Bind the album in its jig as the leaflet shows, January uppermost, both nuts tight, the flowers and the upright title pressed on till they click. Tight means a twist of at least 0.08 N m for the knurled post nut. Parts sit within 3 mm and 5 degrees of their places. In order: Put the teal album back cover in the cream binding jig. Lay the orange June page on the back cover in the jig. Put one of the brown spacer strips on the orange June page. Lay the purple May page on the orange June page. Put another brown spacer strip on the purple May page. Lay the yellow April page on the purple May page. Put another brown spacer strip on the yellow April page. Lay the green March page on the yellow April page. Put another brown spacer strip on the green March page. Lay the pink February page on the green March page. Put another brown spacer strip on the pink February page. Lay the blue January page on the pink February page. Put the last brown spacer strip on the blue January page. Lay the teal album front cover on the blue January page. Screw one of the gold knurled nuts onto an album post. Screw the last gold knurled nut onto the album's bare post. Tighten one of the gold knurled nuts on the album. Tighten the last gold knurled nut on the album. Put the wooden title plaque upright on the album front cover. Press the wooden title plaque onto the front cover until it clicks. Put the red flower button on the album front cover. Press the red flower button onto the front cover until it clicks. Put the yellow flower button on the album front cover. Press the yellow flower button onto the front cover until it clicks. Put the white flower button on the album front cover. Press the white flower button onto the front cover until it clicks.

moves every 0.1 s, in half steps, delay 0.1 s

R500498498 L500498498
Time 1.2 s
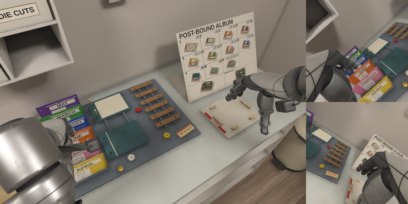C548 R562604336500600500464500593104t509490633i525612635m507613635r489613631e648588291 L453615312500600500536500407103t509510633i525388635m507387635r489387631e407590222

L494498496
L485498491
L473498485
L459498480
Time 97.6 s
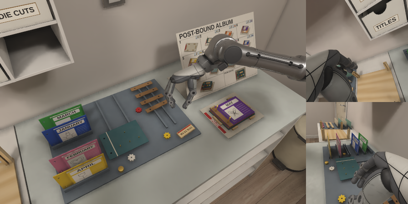C548 R523637371489588454402497518024t515530634i525571635m507571635r489571631e637601364 L404578282500600500581500441103t509510633i525388635m507387635r489387631e430553181

R410500433479546515500e444606431
R414512427481546519500e442618401
R416520423481546523500e435626367
R417522420483546525500e423620338
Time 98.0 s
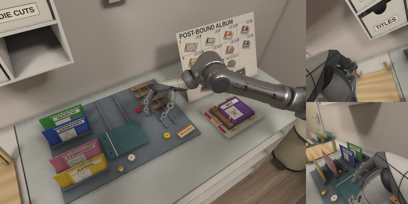C548 R502636357464577447414495551024t515530634i525571635m507571635r489571631e625622350 L404578282500600500581500441103t509510633i525388635m507387635r489387631e430553181

R417524418485546525500e416606312
R424524424485542523500e416576314
R434522434487536521500e434544349
R449516449491528515500e454522398
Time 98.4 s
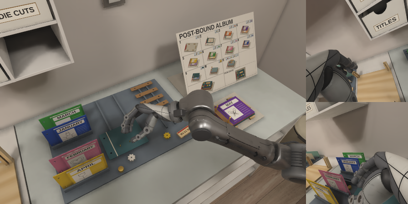C548 R483640341436562454436490577024t515530634i525571635m507571635r489571631e609644314 L404578282500600500581500441103t509510633i525388635m507387635r489387631e430553181

R466512464495520510500e468510434
R483508481496512506500e484504465
R493504490e493500488
R498502496500502502500e496500500
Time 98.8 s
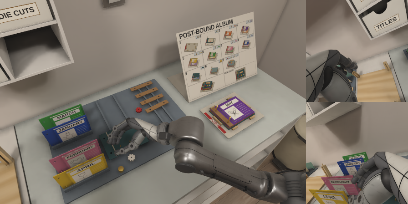C548 R474643334424554462450490586024t515530634i525571635m507571635r489571631e602647299 L404578281500600500581500441103t509510633i525388635m507387635r489387631e430553181

Re498500502
hold
R504498500
hold
R500502498
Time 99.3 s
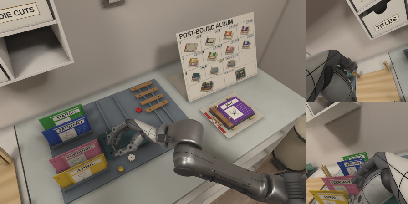C548 R473643333424553463451489586024t515530634i525571635m507571635r489571631e602647298 L404578282500600500581500441103t509510633i525388635m507387635r489387631e430553181

R496504496e497500512
R490508495e495500518
R483514491e491500515
R479516487e487498513
